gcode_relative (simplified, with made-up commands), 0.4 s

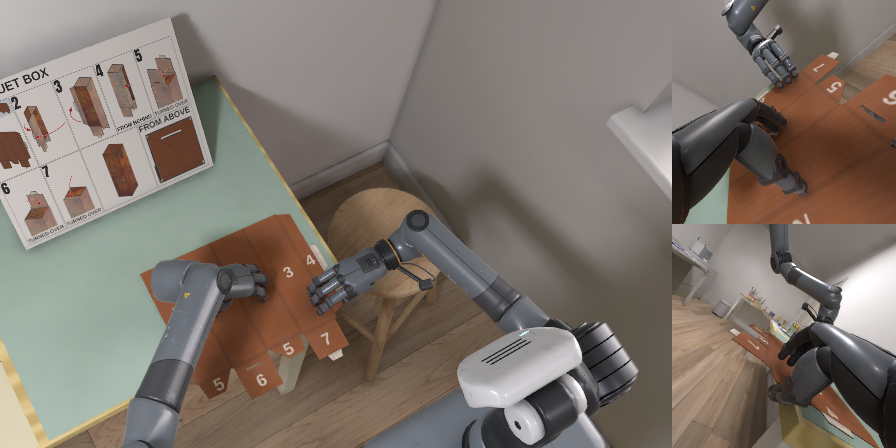R 446 -87 8, 0 61 -79, 0 79 61, 42, tips 17 18 124, 26 76 125, 6 76 125, -15 76 121. L 527 79 17, 1 -2 -100, 3 100 -2, 89, tips 17 6 123, 28 -99 125, 6 -99 125, -17 -99 121. Base. Camera 35 371 1482, 33 -33 -88, -50 -85 13

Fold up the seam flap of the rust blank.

T1 G91 G1 X7.9 Y15.1 Z54.7 A-2.1 B0.0 C0.0 S41.4
T1 M100 (ring) 0.3 -1.8 0.0
T2 G91 G1 X0.0 Y0.0 Z0.0 A0.0 B0.0 C0.0 S89.0
T2 M100 (thumb) -0.2 0.1 1.0
